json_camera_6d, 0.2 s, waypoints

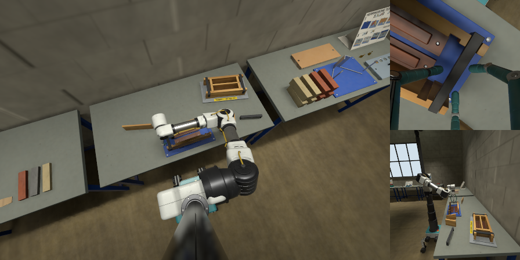R -205 61 1134, -3 37 93, -94 30 -16, 55, tips 0 -31 199, 31 18 200, -30 18 200. Base. Camera 1156, 0 -36 -93
{"arm": {"position": [-0.205, 0.061, 1.134], "rotation": [0.340, 0.877, -0.338, -0.940, 0.305, -0.155], "gripper": 0.055, "thumb": [0.000, -0.031, 0.199], "index": [0.031, 0.018, 0.200], "middle": [-0.030, 0.018, 0.200]}, "base": [0.000, 0.000, 0.000]}

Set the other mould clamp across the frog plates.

{"arm": {"position": [-0.195, 0.051, 1.106], "rotation": [0.340, 0.878, -0.336, -0.940, 0.305, -0.155], "gripper": 0.041, "thumb": [0.000, -0.028, 0.199], "index": [0.025, 0.015, 0.199], "middle": [-0.025, 0.015, 0.199]}, "base": [-0.001, 0.000, 0.000]}
